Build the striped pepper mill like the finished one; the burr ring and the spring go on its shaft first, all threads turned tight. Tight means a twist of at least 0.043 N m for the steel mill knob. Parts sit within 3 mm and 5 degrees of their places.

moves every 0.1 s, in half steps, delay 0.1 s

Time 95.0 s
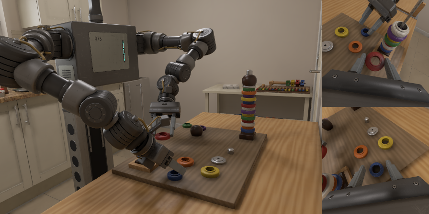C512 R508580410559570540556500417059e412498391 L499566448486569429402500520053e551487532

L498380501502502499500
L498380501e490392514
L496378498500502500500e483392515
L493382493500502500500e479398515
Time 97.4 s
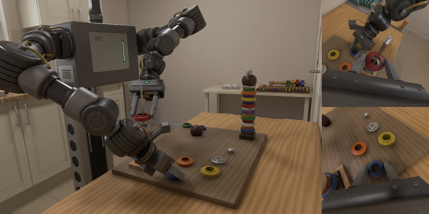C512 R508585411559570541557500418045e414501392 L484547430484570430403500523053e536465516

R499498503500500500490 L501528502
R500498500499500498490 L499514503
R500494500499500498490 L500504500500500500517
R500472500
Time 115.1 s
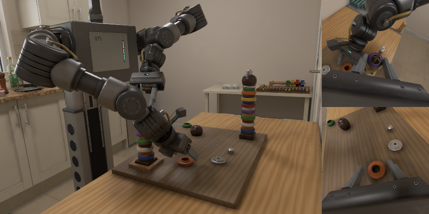C512 R518580431547569554575500434070e428499397 L484540431483570430403500523044e537463518

L500512500
L498504501500500500516
hold
L500504500
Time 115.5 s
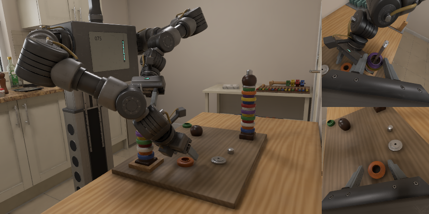C512 R518580431547569554575500434070e428499397 L484543431483569430403500523052e538466518

hold
hold
hold
hold
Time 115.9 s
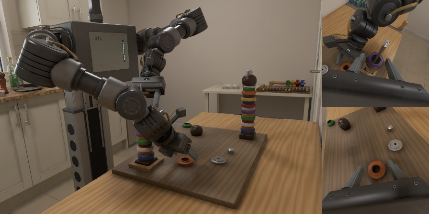C512 R518580431547569554575500434070e428499397 L484543431483570430403500523060e538466518

R500512500500498500500 L508492528
R499522503 L517488558
R500526504 L530494587500502500500
R502518503 L537508597501504502500e557500570
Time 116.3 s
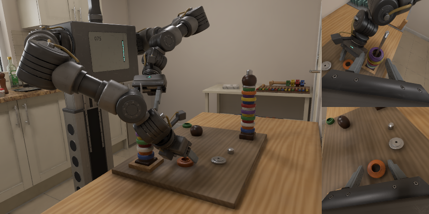C512 R517583432547569555576500435070e429501397 L486541438484570430403500523060e541465521

R501512502498498501500 L541526601501506502500e564516580
R500506500500498500460 L543536596500508500500e562528586
R500500500500500500460 L543544593500508500500
R500500500500504500460 L545544592500508500500
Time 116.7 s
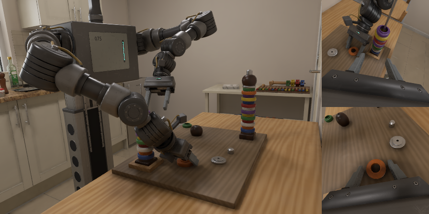C512 R518585432546569555577500436066e430502398 L494546457480569431404500527060e552467536

R500498500500504500460 L544544595500506500500
R500500500500502500490 L544544595500506500500
R498500501500500500490 L543546593500508500500e537550613
R500494500500500500490 L545546592501508502500e529542619
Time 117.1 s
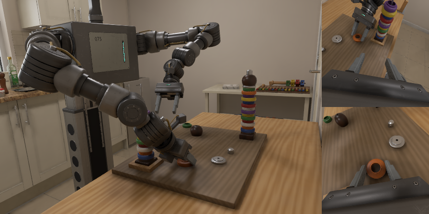C512 R518585432547570554575500434053e429503398 L503555476478569432405500531060e563478557

R500470500 L545546592500508500500
R500442500500502500500 L545544592500506500500
R500414500500506500500 L544544595500506500500
R500398500500508500500 L544544595500508500500e491542630
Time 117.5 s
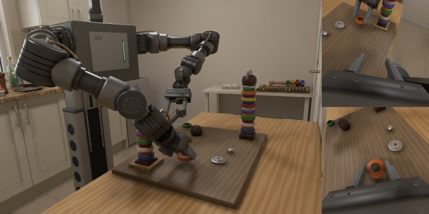C512 R518578432548570554575500434053e428499397 L512564494474569433407500536060e567486580

R500388500500510500500 L543546593500508500500
R498388501500512500500 L545546592500508500500
R494388501500512500500e467432488 L545544592500506500500e471520609
R488390500500512500500 L543542589500506500500e468520600
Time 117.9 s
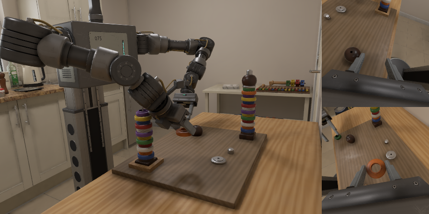C512 R518556432552570550569500428053e422487393 L521573512471569434409500541060e565493605

R481390500500510500500 L535536575
R475392501500510500500 L527528559
R469396500502512499500 L517516534502502499500
R462400500502512499500 L508508516
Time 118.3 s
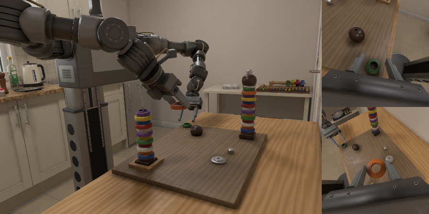C512 R514535432556570545564499423053e414475391 L528579526469569435410500543060e559496622

R446408500501512502500
R431420503501510502500e425454497
R415442503500510500500 L500500500
R406462504500510500500
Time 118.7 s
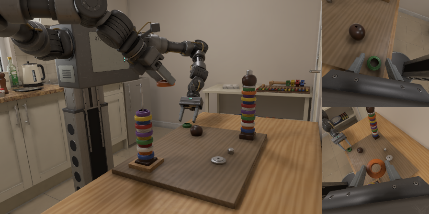C512 R503518432559570541557500418053e402466390 L528580527469570435410500544060e558495623

R411484504500508500500
R428496502501506502500
R459504502501502502500
hold
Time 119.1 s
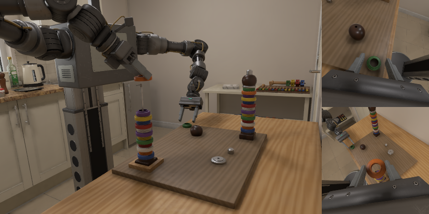C512 R486514433561570537552500415053e385465390 L528580527469570435410500544060e559495623

hold
hold
L500500500
R497514499 L500506500
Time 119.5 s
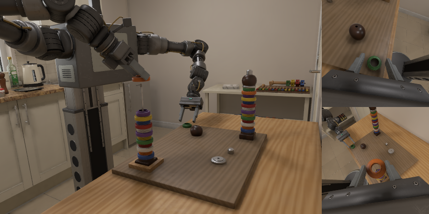C512 R486515433561570538553500415053e383465390 L528580527469570435410500544060e559495623

R498542501 L501518502
R500572500 L501526502501498502500
R502590499 L501524502
R500590500e509542495 L500516500500498500500
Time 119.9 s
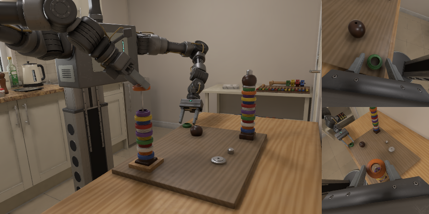C512 R486524433561570538553500415053e383469389 L528584527469570435410500543060e559497622

R498576501e504532495
R498554501 L498502501500500500460
R498534501 L501500502500502500460
R500518500 L501500502500502500460
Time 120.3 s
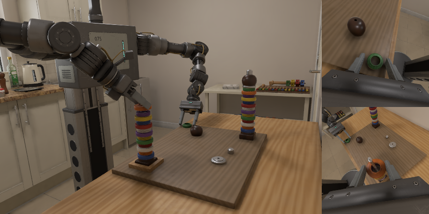C512 R486538433561570538553500415053e385476388 L528585528469570435410500543060e559498622

L500500500
R499504498500500500516
hold
hold
